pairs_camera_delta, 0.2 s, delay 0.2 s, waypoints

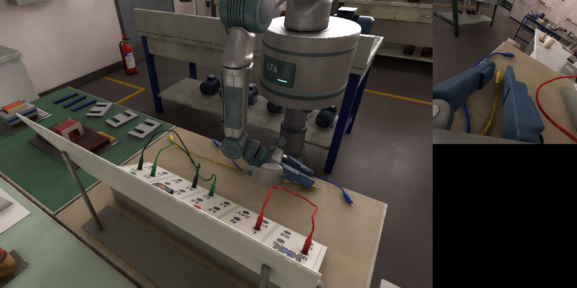R 278 113 808, 88 46 -10, -34 48 -81, 20. Camera 1418, -4 -80 -60

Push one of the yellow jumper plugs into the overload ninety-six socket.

position x=+2 y=+10 z=+7 rotation rx=+0.0 ry=+0.1 rz=+0.2 grip=+1
